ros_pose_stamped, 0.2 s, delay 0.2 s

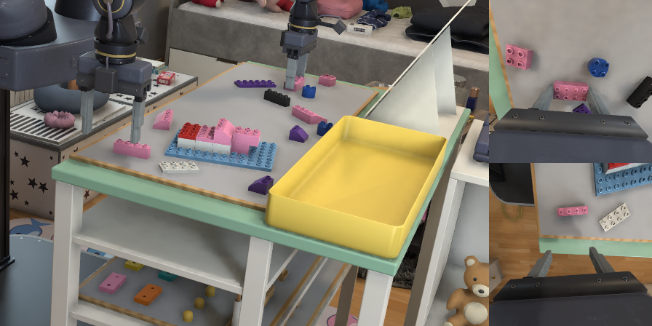R 391 -346 76, 0 0 -100, 99 14 0, 74. L 490 351 27, 0 0 -100, -1 -100 0, 63. Base. Camera 1007 -1461 545, -30 88 -37, 92 36 12
right_pose: {position: {x: 0.3912, y: -0.3459, z: 0.0758}, orientation: {x: -0.656, y: -0.754, z: -0.002, w: 0.001}}
right_gripper: {position: 0.0736}
left_pose: {position: {x: 0.4897, y: 0.3515, z: 0.0269}, orientation: {x: -1.000, y: 0.006, z: 0.000, w: 0.001}}
left_gripper: {position: 0.0626}
base: {forward: 0.0000, left: 0.0000, turn_left: 0.000}

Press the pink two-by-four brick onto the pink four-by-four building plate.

right_pose: {position: {x: 0.3912, y: -0.3457, z: 0.0758}, orientation: {x: -0.656, y: -0.754, z: -0.002, w: 0.001}}
left_pose: {position: {x: 0.4895, y: 0.3363, z: 0.0593}, orientation: {x: -0.999, y: 0.048, z: 0.001, w: 0.002}}
left_gripper: {position: 0.0527}
